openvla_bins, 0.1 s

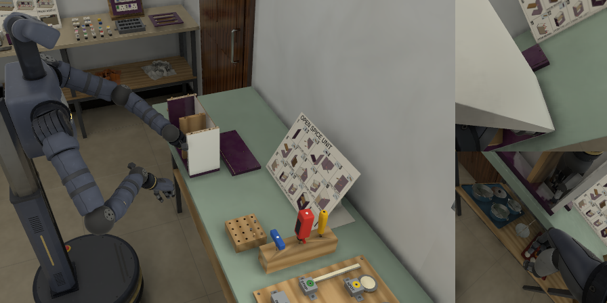R -269 200 1774, 2 79 62, 79 -39 47, 8, tips 15 31 124, 15 63 125, 6 44 74, -10 41 66, -22 39 60. L -122 70 1833, 8 87 48, -88 29 -37, 26, tips 17 -19 106, 16 -76 108, 6 -44 74, -10 -41 66, -21 -39 60. Base. Camera 2086, 1 -78 -63

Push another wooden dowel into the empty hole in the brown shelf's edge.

128 128 128 128 128 128 22 128 128 128 128 128 128 128 128 128 128 128 128 128 128 128 128 129 129 128 128 128 70 128 128 128 128 128 128 128 128 128 128 128 128 128 128 128 128 128 128
